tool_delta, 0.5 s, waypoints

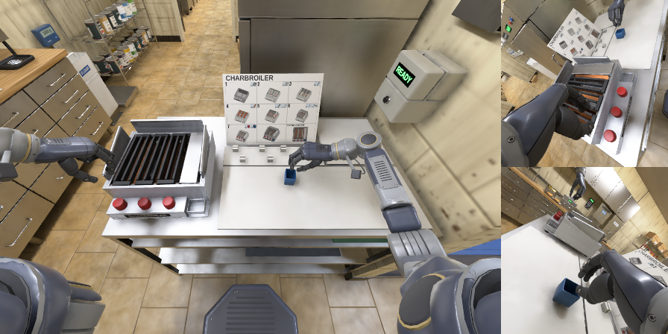R 172 553 427, -43 90 8, -88 -44 16, 14, tips 15 33 125, 23 61 125, 7 61 125, -10 40 66, -22 39 60. L -396 412 295, 1 100 0, -65 1 -76, 25, tips 15 -27 125, 24 -66 126, 7 -67 125, -10 -40 66, -21 -39 60. Base. Head 0 52. Camera 646, 0 79 61, 100 -1 0

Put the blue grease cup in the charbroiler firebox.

R500497499500500500500t500500500i500500500m500501500r500500500l500500500 L504498498500500500501i500500500m500500500l500500500 B500499501
